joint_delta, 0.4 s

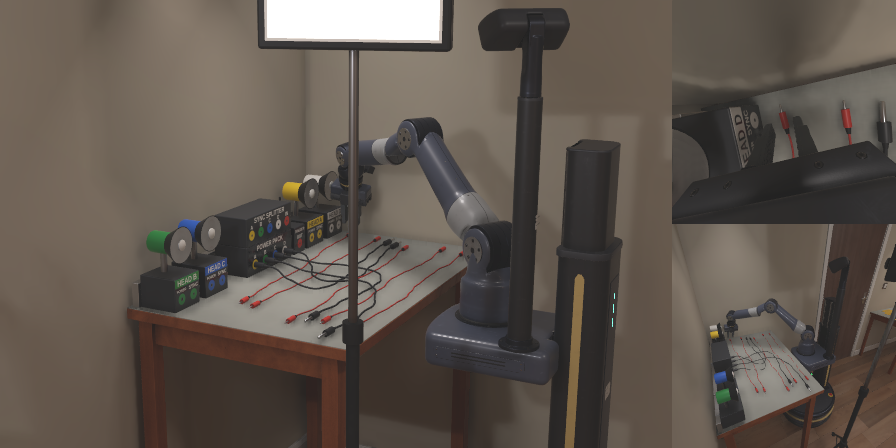R joints 31 58 43 -12 63 59, 624 -383 853, 15 -30 -94, -99 -9 -12, 28. Torso joints 382. Base. Camera -654 2156 1563, 45 -86 -25, -89 -46 0

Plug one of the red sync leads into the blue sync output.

R499501499499500501491 B500500500
